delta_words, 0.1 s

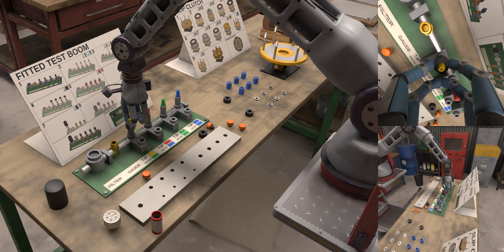R -142 679 904, 0 100 0, -44 1 90, 22, tips 18 -18 146, 18 20 146, -18 5 141, -18 -5 141. Base. Camera 1576, 2 61 79, 100 -3 0

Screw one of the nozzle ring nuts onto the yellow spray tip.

R right 1 near 8 cw 29 tipright 1 close 14t500533482i500454472m500473481r500527481 B500500500
